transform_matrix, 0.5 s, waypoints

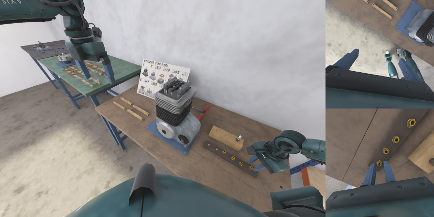R 246 -452 49, 0 0 -100, 100 4 0, 22. L 525 183 386, 0 0 -100, -46 -89 0, 110. Base. Head -7 43. Camera 111 -10 582, 73 -9 -68, -13 -99 0
right matrix: -0.040 0.999 0.000 0.246 0.999 0.040 -0.003 -0.452 -0.003 0.000 -1.000 0.049; gripper: 0.022
left matrix: 0.889 -0.459 0.004 0.525 -0.459 -0.889 -0.001 0.183 0.004 -0.001 -1.000 0.386; gripper: 0.110
base: 0.000 0.000 0.000
head: -0.127 0.749

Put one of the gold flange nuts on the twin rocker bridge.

right matrix: -0.039 0.999 0.001 0.244 0.999 0.039 -0.009 -0.454 -0.009 0.001 -1.000 0.030
left matrix: 0.888 -0.459 0.003 0.525 -0.459 -0.888 -0.001 0.183 0.004 -0.001 -1.000 0.386
head: -0.124 0.749
